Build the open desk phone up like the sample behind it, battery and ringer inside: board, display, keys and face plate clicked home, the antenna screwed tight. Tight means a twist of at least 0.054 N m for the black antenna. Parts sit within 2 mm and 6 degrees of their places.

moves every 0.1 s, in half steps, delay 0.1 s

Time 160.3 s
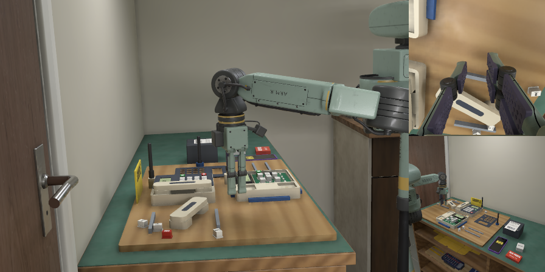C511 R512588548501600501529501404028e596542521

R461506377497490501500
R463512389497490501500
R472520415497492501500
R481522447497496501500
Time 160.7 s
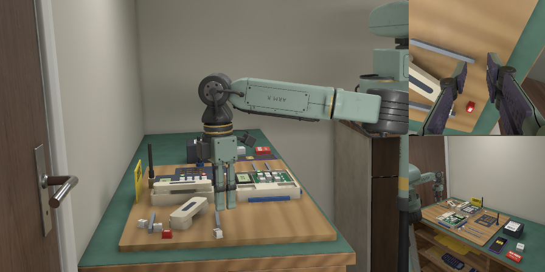C511 R505589525501600501536501407028e593543522

R490514475
hold
hold
hold
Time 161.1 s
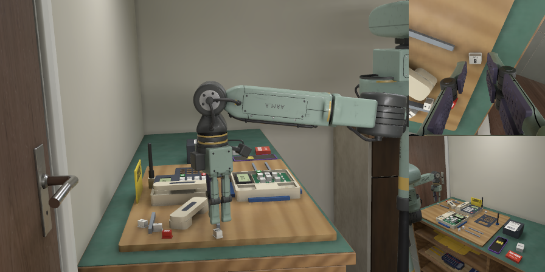C511 R502592518501600500537500407028e591544522

R499512502499498502500
R498522504
R498530504
R499530502
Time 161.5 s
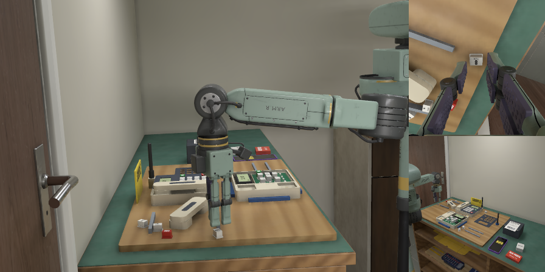C511 R502594519500600500538500408028e592546522

R500522500
R500512500
hold
R500502500500498500489
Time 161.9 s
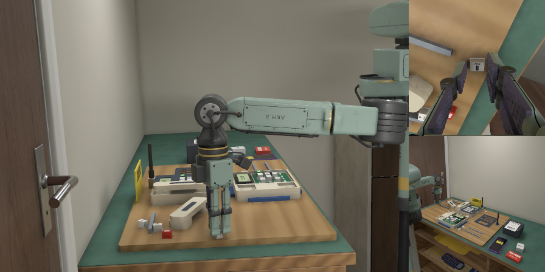C511 R502599519500600500538500407028e592548521

hold
R500500500500500500500
hold
R500500500500500500495
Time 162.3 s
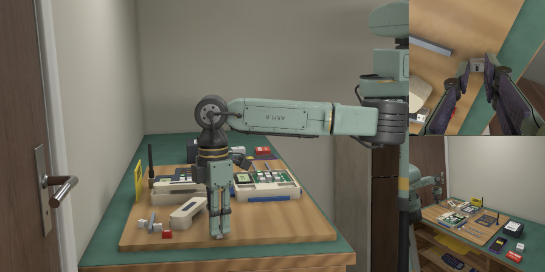C511 R502599519500600500539500408020e592548521

hold
hold
R500492500
R502482501
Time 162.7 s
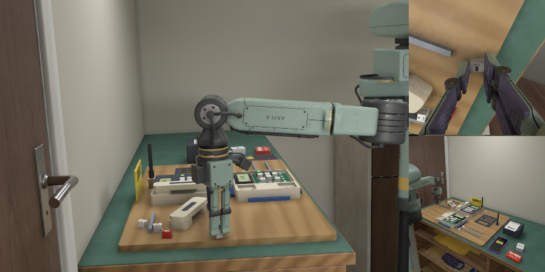C511 R502599519500600500539500408019e592548521

R504460506
R509446518500502500500
R524448552500506500500
R541462586501510498500
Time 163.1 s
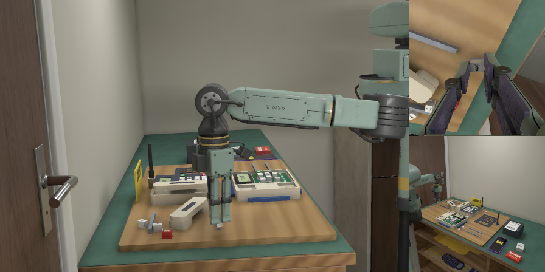C511 R503592520499600500538500408019e593544522

R551480607501512498500
R554494613503512499500
R554500615503514499500
R554500615503516499500
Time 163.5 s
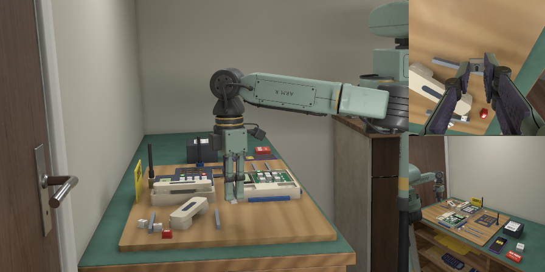C511 R513587541499600499531500405019e600541520

R555500617501516498500
R555502615501516498500
R554502615504514497500
R553500616503514499500
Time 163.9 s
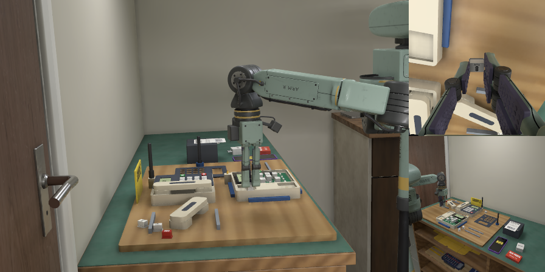C511 R525587565499600499520499402019e602540520

R553500616503516499500
R555500617501516498500
R553502612501512498500
R551504607503510499500
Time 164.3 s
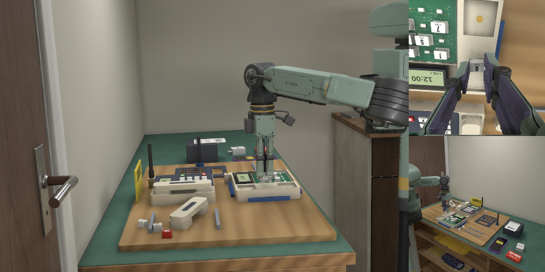C511 R537587590499600499509499400019e595537522

R538510583503508499500
R523514553503506499500
R512510526
hold
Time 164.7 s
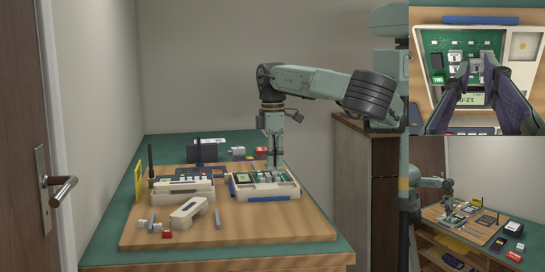C511 R545589607500600499503499400019e585534527

hold
R499500502
R499502502
R499510502
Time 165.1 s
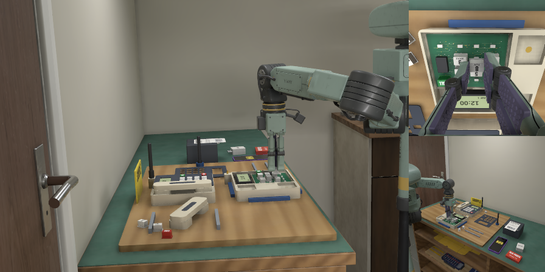C511 R546589608500600500503500400019e585535527

R502516501
R502516501
R500512500
R500510500
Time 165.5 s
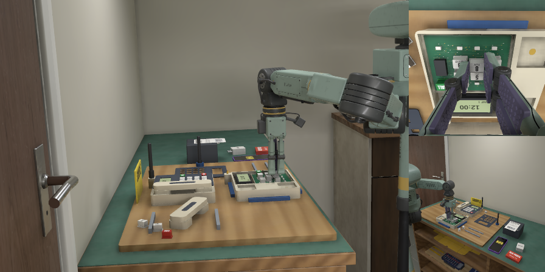C511 R546592608500600500503500400019e584536527

R500508500
hold
hold
hold
R500500500500500500510
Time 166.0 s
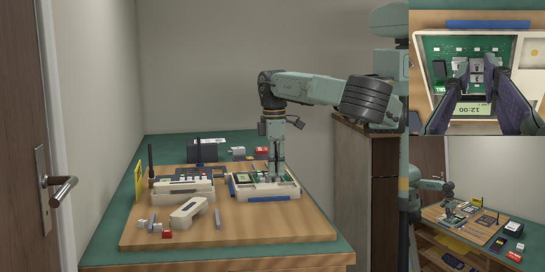C511 R546593608500600500503500400019e584537527

R500500500500500500504
hold
hold
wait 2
R500498500e501492503
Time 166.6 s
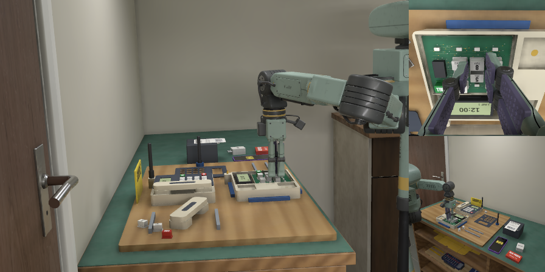C511 R546593608500600500503500400024e584537527

R500494500500500500476
hold
hold
hold
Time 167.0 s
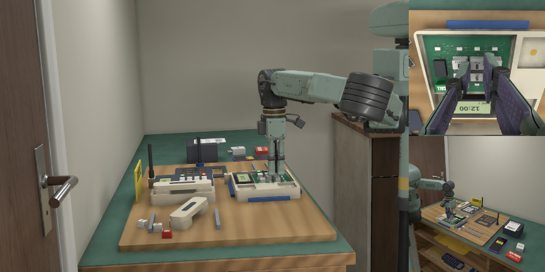C511 R546593608500600500503500400014e585535527

hold
hold
hold
R500504500
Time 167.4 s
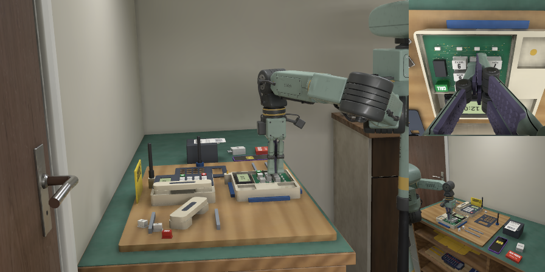C511 R546593608500600500503500400000e585535527

R500508500
R500510500
R500508500
R500508500
